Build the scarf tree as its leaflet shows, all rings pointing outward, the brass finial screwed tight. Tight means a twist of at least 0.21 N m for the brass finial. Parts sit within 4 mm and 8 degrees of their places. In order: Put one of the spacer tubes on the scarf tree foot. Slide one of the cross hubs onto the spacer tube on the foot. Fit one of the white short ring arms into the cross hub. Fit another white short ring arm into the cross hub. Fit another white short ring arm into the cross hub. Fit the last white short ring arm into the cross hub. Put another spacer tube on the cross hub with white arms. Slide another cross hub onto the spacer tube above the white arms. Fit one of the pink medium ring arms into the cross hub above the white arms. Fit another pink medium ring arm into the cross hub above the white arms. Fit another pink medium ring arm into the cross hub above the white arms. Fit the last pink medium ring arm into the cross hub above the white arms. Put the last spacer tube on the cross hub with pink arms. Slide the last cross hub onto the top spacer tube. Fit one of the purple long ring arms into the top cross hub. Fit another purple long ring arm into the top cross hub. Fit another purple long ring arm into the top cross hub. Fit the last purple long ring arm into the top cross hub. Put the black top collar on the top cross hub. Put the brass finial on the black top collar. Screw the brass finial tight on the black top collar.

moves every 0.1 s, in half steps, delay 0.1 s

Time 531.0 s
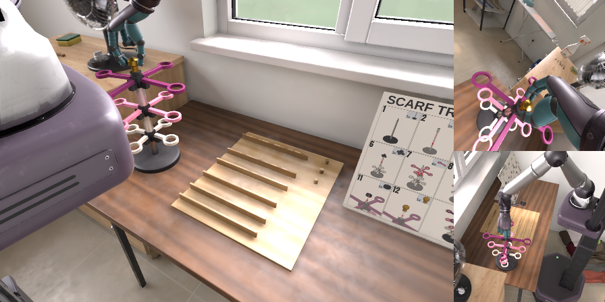C537 R435558428500600501402500520031t515523624i524569626m506570626r490541566l479539560e438441372

R505500496500378500500
R505500496498380499500
R504498497498384499500
R502498496498398499500e457544527
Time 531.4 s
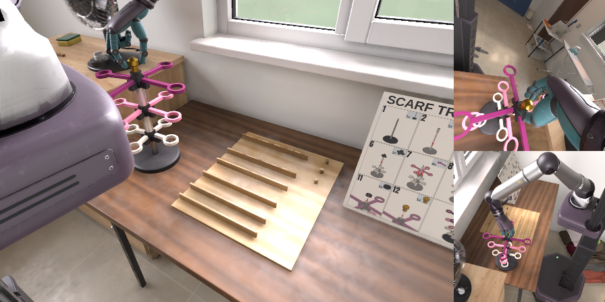C537 R435559427500600501413500451030t515524624i524569626m506570626r490541566l479539560e437450380

R501498498500422500500e449536516
R501498498498448499500
hold
R502498496
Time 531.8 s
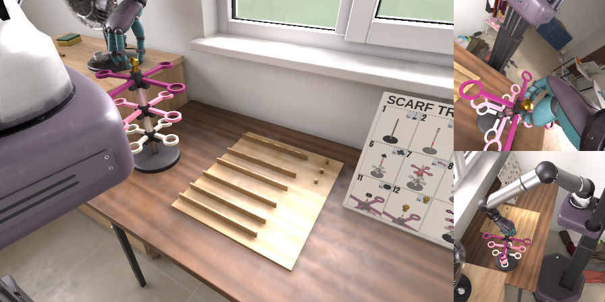C537 R436559427499600500448500415030t515524624i524569626m506570626r490541566l479539560e430456383

R502498496500498500500
R500500496
hold
hold
hold
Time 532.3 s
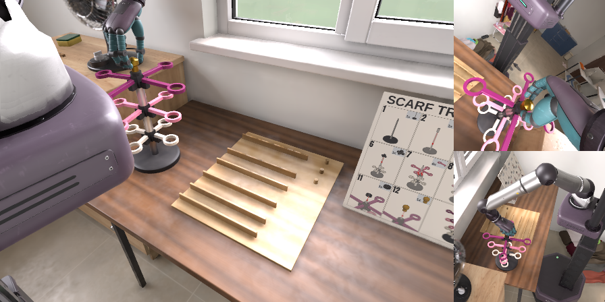C537 R436559427500600500452500412030t515524624i524569626m506570626r490541566l479539560e429456384

Rt500505500i500494500m500494500
hold
Ri500494500m500494500
Rt500499500i500494500m500494500
Ri500494500m500499499
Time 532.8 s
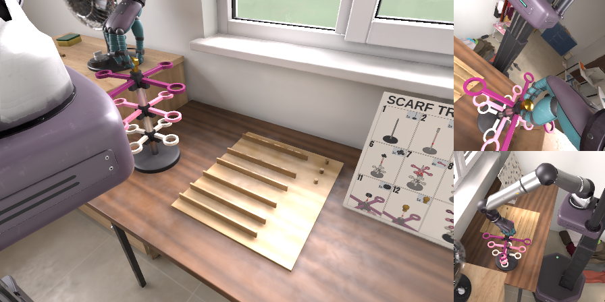C537 R436559427500600500452500412023t515526625i524564626m506565626r490541566l479539560e429456384

Rt500503499i500499499m500498498
Rt501510498i499498499m500496498r500500498l500501499
R501498498t501513497i499498498m500495498r500500497l501500497
Ri499496499
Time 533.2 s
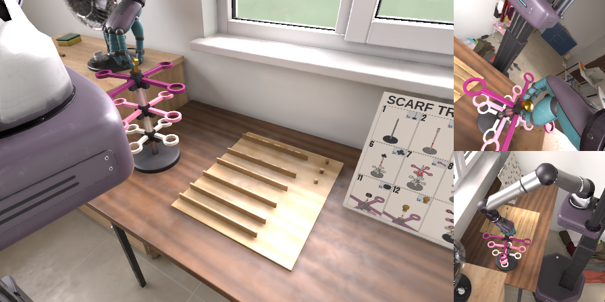C537 R436559427500600500452500412022t515527624i524562626m507564625r490541566l478539559e429456384

Rt500510498r500500497l501501497
Rm499494498r500500497l501500497
hold
R499498497500504500500r500500497l500500498
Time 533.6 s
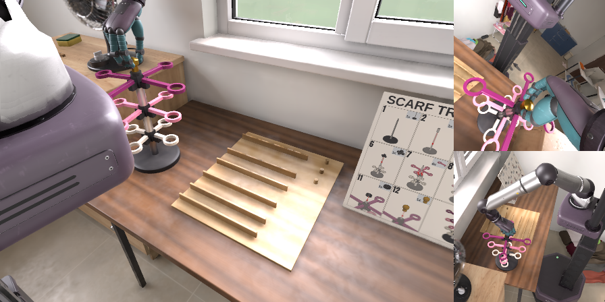C537 R436559427500600500452500412021t515527624i524562626m506564625r490541562l479539555e429456384

R499498497500516500500
R499498497500536500500r500501497l500500498
R497498496502564501500
R497498496503588499500r500501497l500501498
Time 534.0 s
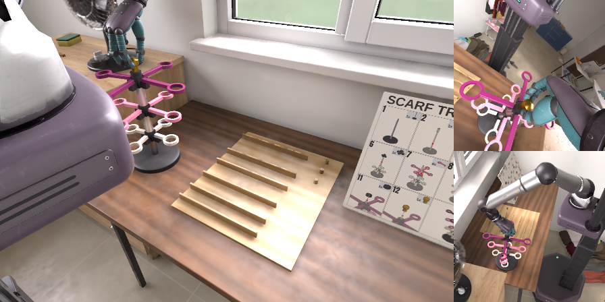C537 R436559427500600499442499419021t515527624i524562626m506564625r490541559l479539553e430456383

R497498496502608501500
R498498499500618500500
R498498499500622500500m500495499r499501499l500501499
R498498499500622500500
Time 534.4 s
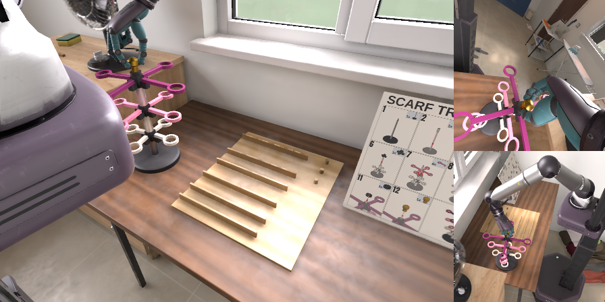C537 R435559427500600500405500468021t515527624i524562626m506564625r490542557l478541552e433450380

R500498500502622501500
R500498500502622501500
R500498500502622501500t501512497i499495498m500494498r500501499e477450448
R500498500500624500500t501514496i499494498
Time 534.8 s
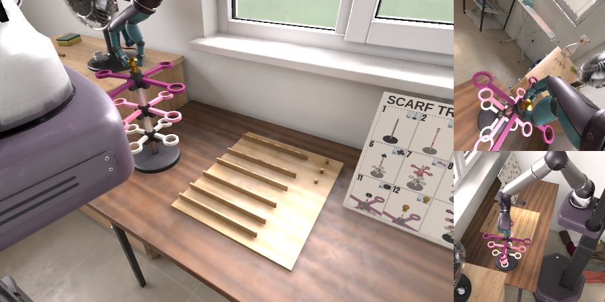C537 R435559427500600500408500538021t515527625i524562626m506564626r490542556l478541551e434441372

R502498501500624500500
R502498501501624498500
R503498499501622498500e445474449
R503498499501622498500
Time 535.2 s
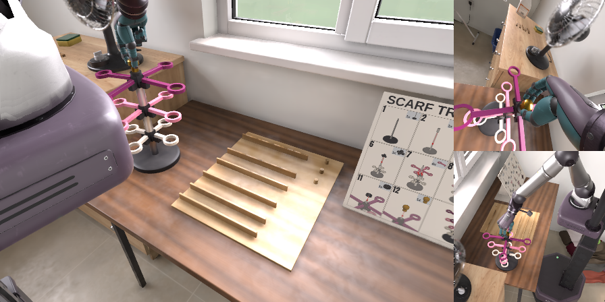C537 R435559428499600500456500590020t516527624i524561625m506563626r490543556l478541551e429434363

R504498497500622500500
R504498497500624500500
R504498497500624500500t500513497i499496499m500495498
R504498497501624498500t499510498m500496498e371552467
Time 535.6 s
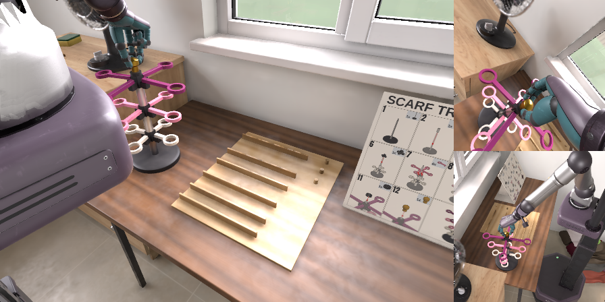C537 R435559428499600500526500597020t516527624i524561625m506563626r490543556l478541551e413434356

R504498497501622498500
R504498497499622497500t500512497m500495498
R505498496498624499500t501513497i498495498m500494498
R505500496498624499500t501515496
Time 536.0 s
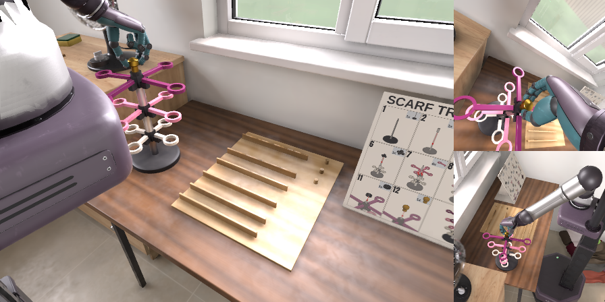C537 R436559428500600501583500555021t515527625i524561625m507564625r490543556l478541551e395442352

R505500496498624499500i499494498
R505500496498622499500m499494498
R503498495499622502500
R503498495499622502500
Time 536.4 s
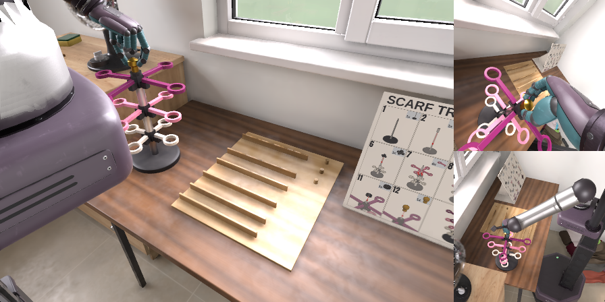C537 R436559428500600501599500486020t514527624i524561625m507563626r490543556l478541551e389452359

R503498495499624502500
R503500495497622501500
R503500495497616501500
R503498495499602502500
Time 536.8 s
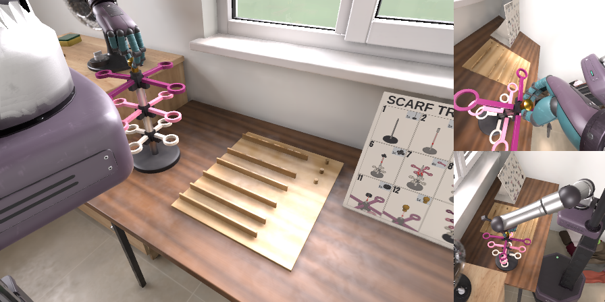C537 R436559428501600501565500424020t514527624i524561625m506563626r490543556l478541551e394462371

R501498494499578502500
R501498494499552502500t503514497
hold
hold
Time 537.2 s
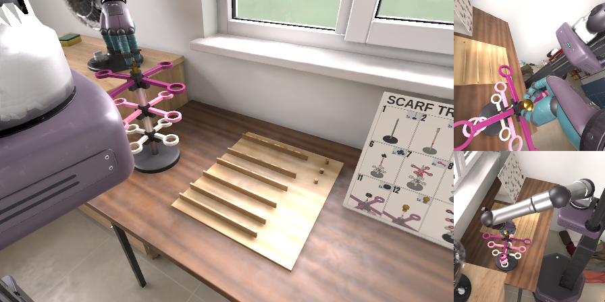C537 R436559427501600500527500404020t514527625i524561625m506563626r490543556l478541551e401466378

R502498496502502501500
hold
hold
Rt502513497i498495499m500496499
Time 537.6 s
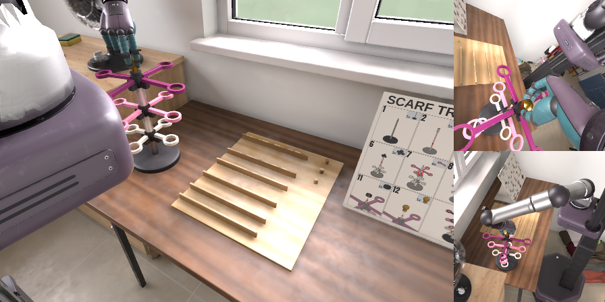C537 R436559427500600500524500403020t515527625i524561625m506563626r490543556l478541551e402466379

Rt501505499i499498500m500498500
Rt500499500i500501500m500501500
Rt500497500i501503500m500503500
Rt500496500i501505500m500505500
Rt501496500i500507500m500506500r500498504l500500502
Rt500498500r500499504l500499503
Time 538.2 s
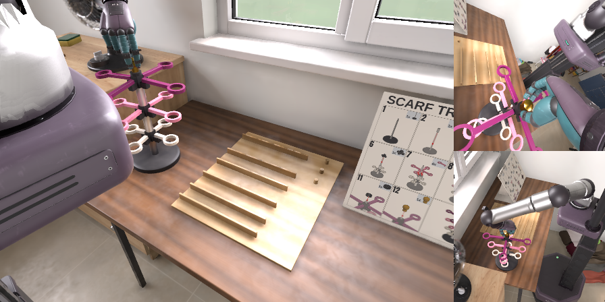C537 R436559427500600500524500403028t515523625i525565626m506567626r490543556l478541551e402466379

Rt500501500r500498507l501498506
Rr500499505l501499503
Rr500500504
Rr500500502l500500502
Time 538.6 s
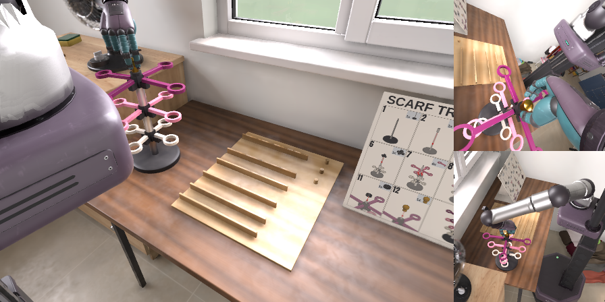C537 R436559427500600500524500403032t515523625i524570625m506570626r490541563l479540556e402466379

R499498497500490500500r500500502
R499498497500476500500r500500502
R499500497500450500500r500500502l500500502
R499500497500422500500
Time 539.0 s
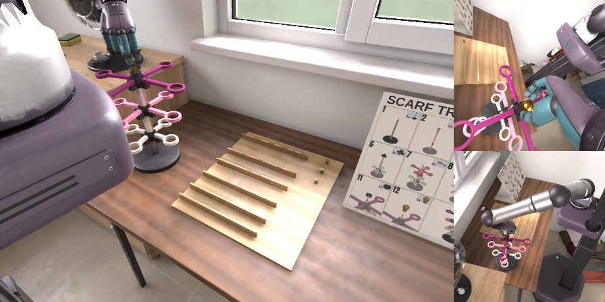C537 R436559427500600500532500405032t515523625i524570625m506570626r490541565l478540558e401466379

R499498497500398500500r500499501
R499496497500384500500e445462433
R501496498500378500500
R501498498501376498500
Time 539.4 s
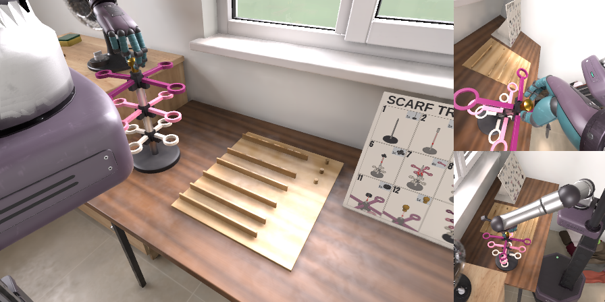C537 R436559428499600500578501438032t515523625i524570625m506570626r490540566l478540559e394461371

R501498498501376498500
R499498497501374498500
R498498499501374498500
R498498499501374498500m500499499
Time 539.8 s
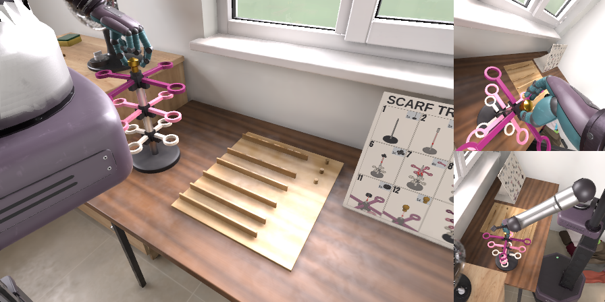C537 R436559428500600500600500506032t515523625i524570625m506570626r490540566l478540559e390452359

R498498499503376499500
R497498496502376501500
R499498497502376501500
R500498496502374501500
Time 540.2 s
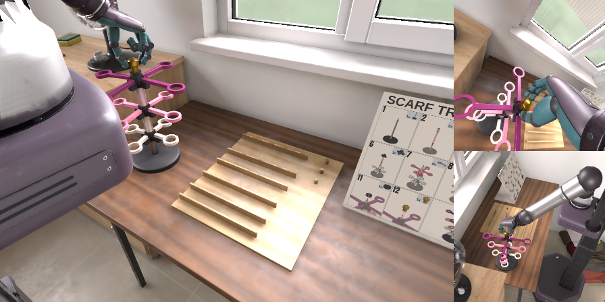C537 R436559428500600499571500571031t515523625i524570625m506569625r490540566l478540559e395442352

R499498497502374501500
R499498497502374501500e648458541
R499496497502376501500e648472541
R499496497501376503500e626492540
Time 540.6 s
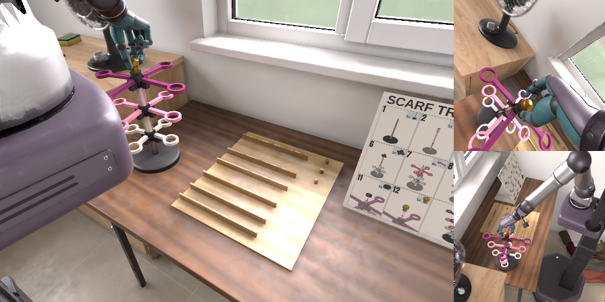C537 R436559428501600500505500600031t515523625i524570625m506569625r490540566l478540559e414434356

R498496495501376503500
R499498493499374502500
R502500492499374502500t500501499
R504500493497374501500
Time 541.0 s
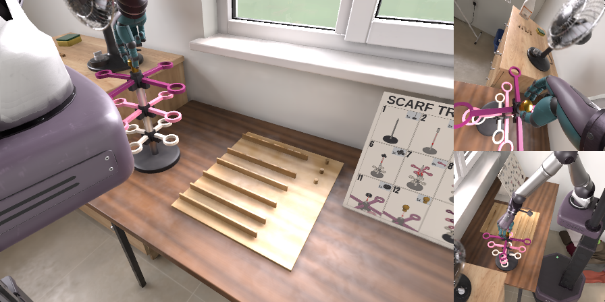C537 R435559428501600501437500578032t515523625i524570625m506569625r490540566l478540559e432433363

R506500492497376501500t500502499
R505500494497376501500
R505500494499376502500
R503500495499376502500
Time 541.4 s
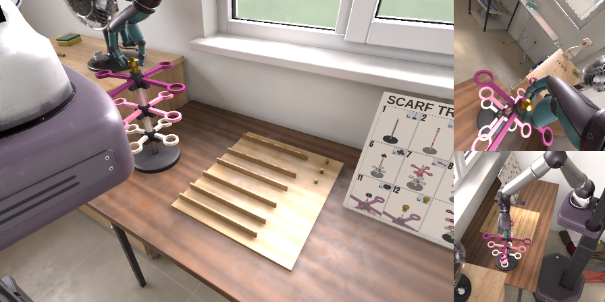C537 R435559427500600501401500516030t515524624i524570625m506569625r490540566l478540559e437441372

R505498496500376500500t500500501
R505498496498376499500
R504498497498380499500
R504500497498386499500e458548528
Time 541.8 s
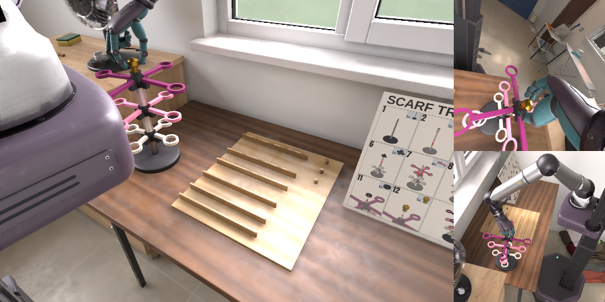C537 R435559427500600501415500447031t515524625i524570625m506569625r490540566l478540559e436450380

R503498499500408500500e447540520
R502498496500432500500e444532512
R499498497500462500500
hold
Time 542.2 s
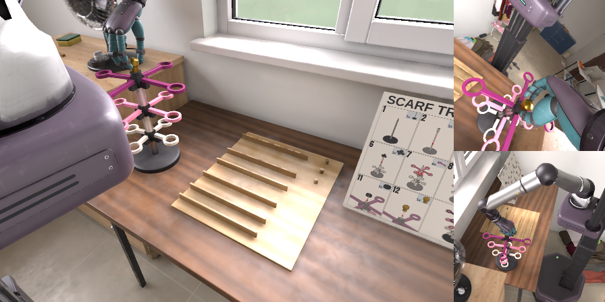C537 R436559427499600500453500412030t515524625i524570625m506569625r490540566l478540559e429456383

hold
hold
R502498496501500498500
hold
hold
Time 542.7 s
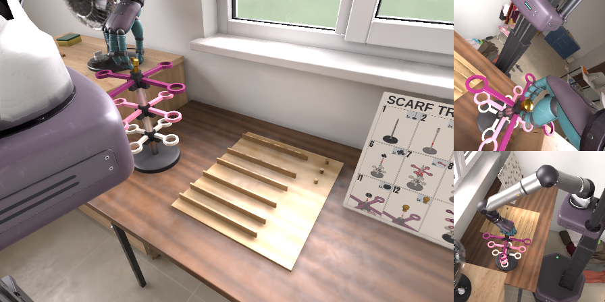C537 R436559427500600500457500410030t515524625i524570625m506569625r490540566l478540559e427457384

R499498497500500500500t500507499i500495500m500496500
hold
Ri499495500m500496501
Rt500500499i499494500m500496500
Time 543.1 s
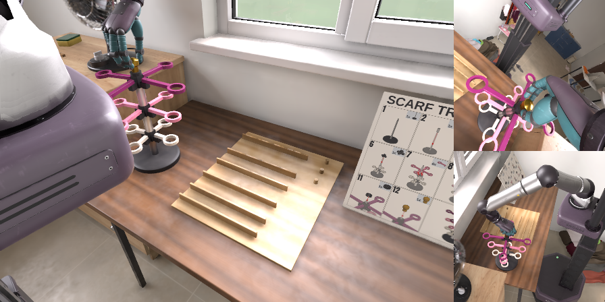C537 R436559427500600500457500410025t515527625i524566626m506567625r490540566l478540559e426457384

Ri500495500m500495500
Rt500501500i500499500m500499500
Rt500507499i500499499m500499499r500500499l501500500
Rt501512498i499498499m500497499r500500497l501500498
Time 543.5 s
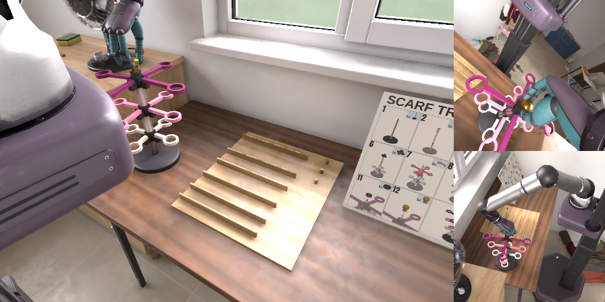C537 R436559427500600500457500410023t515525624i524562626m506564626r490540566l478540559e426457384

Rt501513497i499496498m500496498
Rm500495498r500500497l501500497
Ri499495499r500500497
Rm500495498r500500497l501500498
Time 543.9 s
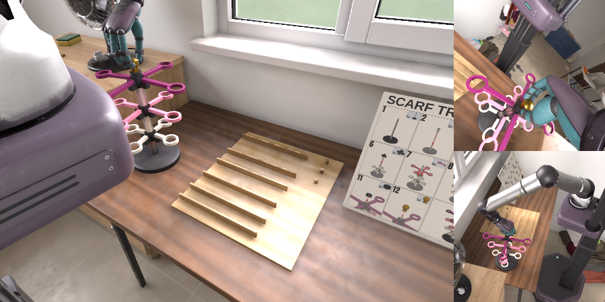C537 R436559427500600500457500410021t516528624i524563625m506564625r490540563l479540557e426457384

R500498496500504500500r500500497l500500498
R500498496500516500500
R500500496500536500500r500500497l500500498
R500500496500564500500
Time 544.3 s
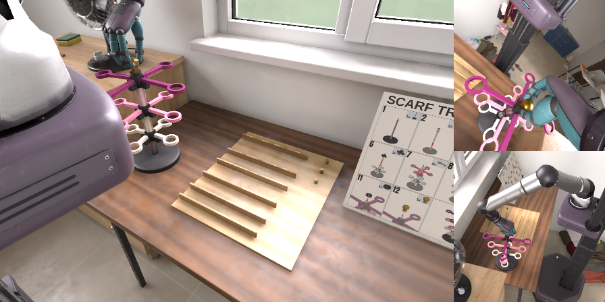C537 R436559427500600500453500412021t515528624i523562626m506564625r490540560l479540554e427457384

R497500496500588500500r500501497l500501498
R497498496500608500500
R497498496502618501500
R498498499502622501500r500501499l500501499
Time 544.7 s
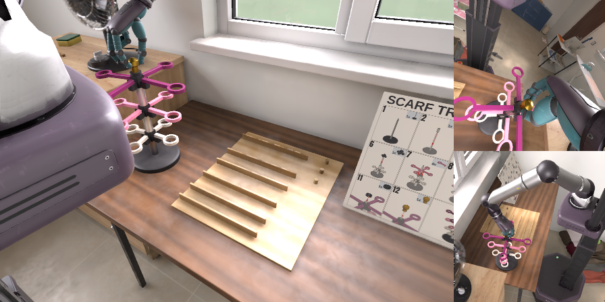C537 R436559427500600500416500446021t515528624i523562626m506564625r490540557l478541552e430454382

R498500499502622501500
R498500499502622501500
R498498499502622501500r499502499
R500498500500624500500
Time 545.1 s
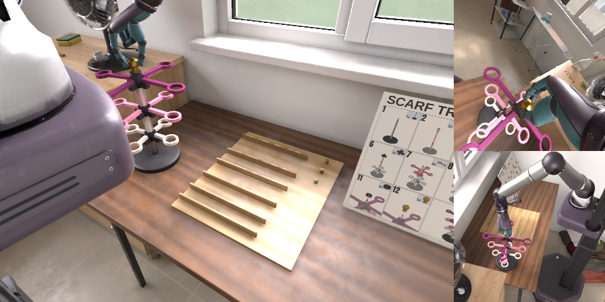C537 R435559427500600500401500515021t516528624i523562626m506564625r490541557l478541551e432445376

R500498500500624500500
R500498500500624500500
R502498501502622501500e462464447
R502498501503622499500
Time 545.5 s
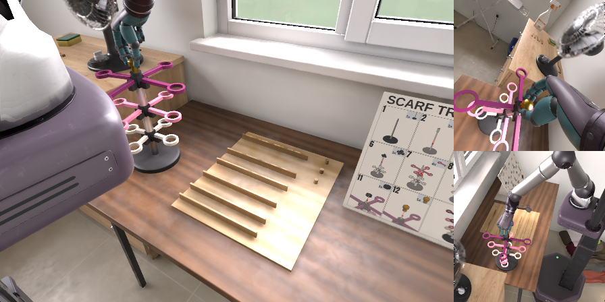C537 R435559428500600499436500577021t516527624i523562626m506564625r490543556l478542551e429437366

R503498499501622498500e427484453
R503500499501622498500
R503500499501622498500
R504500497501622498500t499510498i500496499m500497500
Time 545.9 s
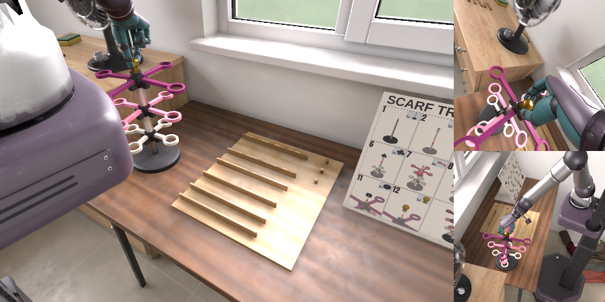C537 R435559428499600500503500600021t516527624i523562626m506564625r490543556l478542551e418433358

R504500497500624500500t499511497m500497499e381544465
R504498497500624500500
R505500498501624498500m499495498
R505500498499622497500
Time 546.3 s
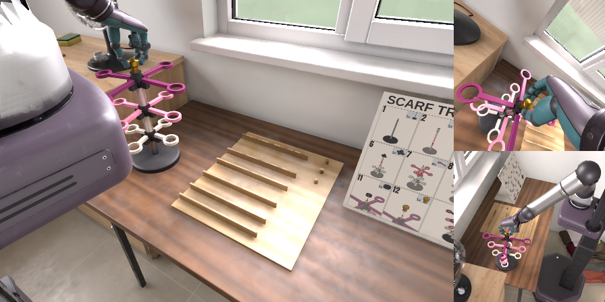C537 R435559428499600500568501573021t515528624i524562626m507564625r490543556l478542551e399439353

R505500498498622499500
R504500497498622499500
R504500497498622499500t504511498i498495498m500497499
R504500497498616499500
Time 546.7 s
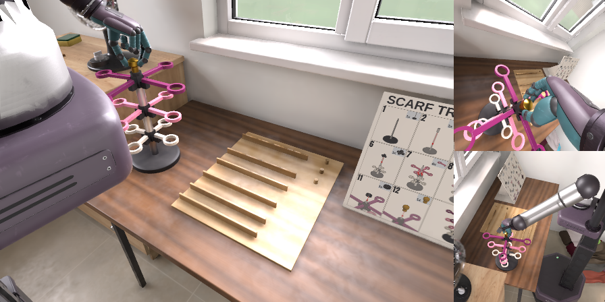C537 R436559427500600501599500510020t512527624i525562626m506563625r490543556l478542551e390448356

R503500499498602499500t507511498m500498500
R503500499497578501500
R504498500499552502500
R504498500499528502500
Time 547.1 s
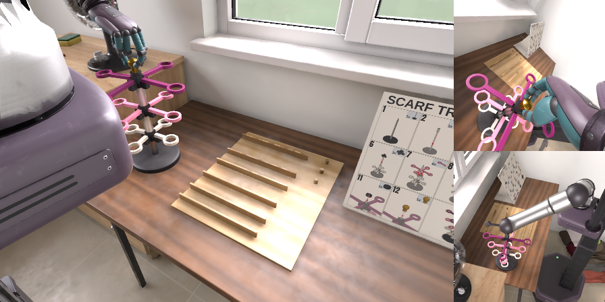C537 R436559427500600500589500455020t512528624i524563625m506562625r490543556l478542551e390457365

Rt508511497i499494498
hold
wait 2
Rt510518495i498490497m500496498
R505498503501508498500t511525492i497486496m500493497
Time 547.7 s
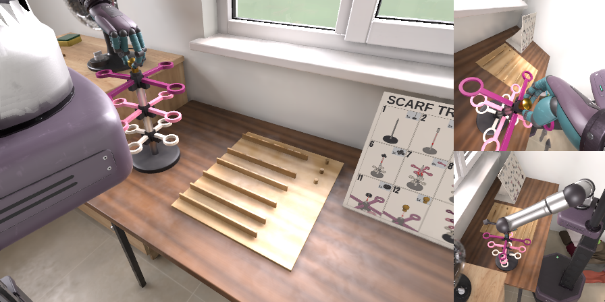C537 R435559427500600500585500447020t512528624i524563625m506562625r490543556l478542551e392459367

R505498503501518498500t511526492
R506498501501534498500t511526491i497485495m500493497
R506500501500546500500
R508500502500554500500t511525491
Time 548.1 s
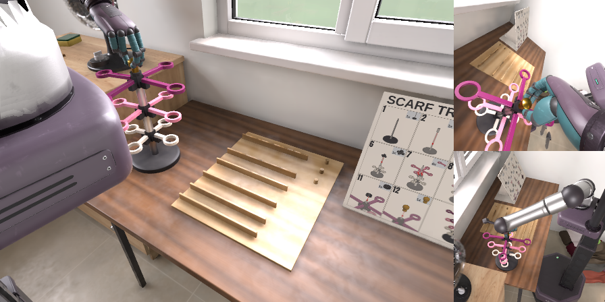C537 R435559427500600500578500437018t512529624i524563626m506561625r490543556l478542551e392460369

R509500500500556500500
R509500500502556501500
R507498499502556501500t513525491
R507498499500558500500
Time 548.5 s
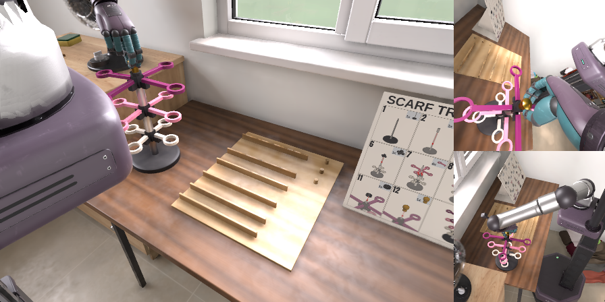C537 R435559427500600500554500416018t511529624i524563626m506561625r490543556l478542551e396464374

R507498499500556500500
R509500500500550500500
R511500501502538501500t516525491i497484494m500496499
R512500499500524500500
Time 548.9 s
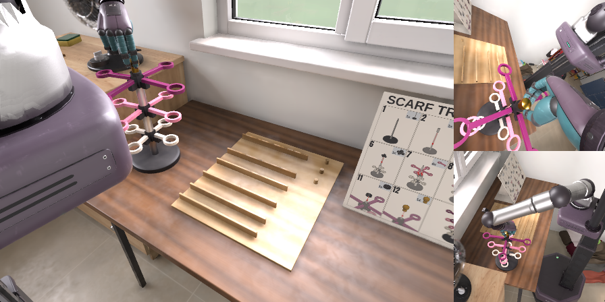C537 R434559427500600500526500403016t511530624i524563626m506558623r490543556l478542551e401466378

hold
hold
hold
R512498499t512519494i498487496m500499500
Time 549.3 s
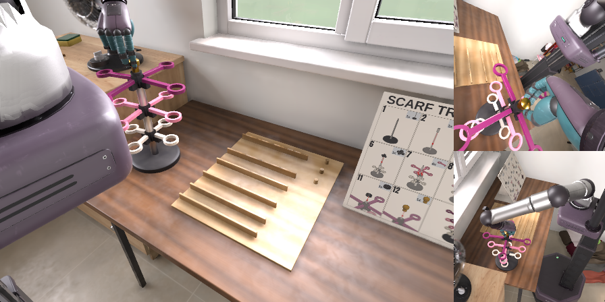C537 R434559427499600499519499402015t511530624i523563625m506557624r490543556l478542551e403467380

Rt505506499i499496499
Rt500499500i500501500m500501500
R512498499t500497500i500503500m500503500
Rt502496500i500506500m500506500
